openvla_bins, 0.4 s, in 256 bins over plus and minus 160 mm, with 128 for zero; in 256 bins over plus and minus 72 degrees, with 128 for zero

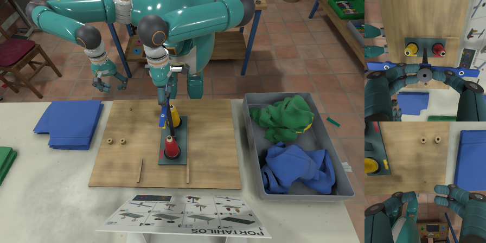R -281 -132 814, 6 57 82, -100 1 6, 32, tips 0 -26 130, 12 24 131, -12 24 131. L -55 -81 659, 6 56 83, -5 83 -56, 21, tips 0 20 128, 12 -17 130, -12 -18 130. Base. Camera 1622, -6 -56 -83

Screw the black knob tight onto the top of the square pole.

128 128 128 128 128 128 65 128 128 128 128 128 128 128 128 128 128 128 128 133 175 197 11 128 128 128 128 128 128 128 128 128 128 128 128
